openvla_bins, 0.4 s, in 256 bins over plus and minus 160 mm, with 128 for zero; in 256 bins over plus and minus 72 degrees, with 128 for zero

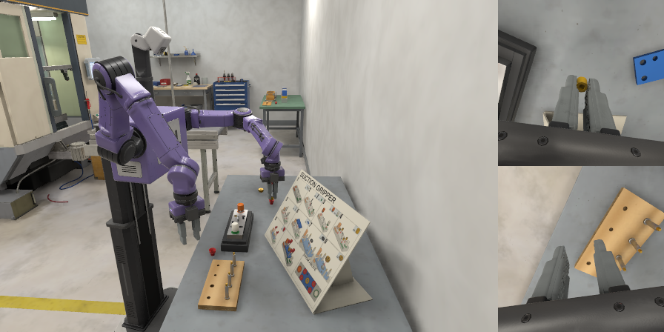R -179 216 972, 2 94 34, 84 -20 50, 32. L 98 126 1363, 2 94 33, 99 -7 15, 13. Base. Camera 689, -2 -94 -34

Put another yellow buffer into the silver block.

128 128 128 128 128 128 88 78 136 77 128 128 128 0 128 128 128
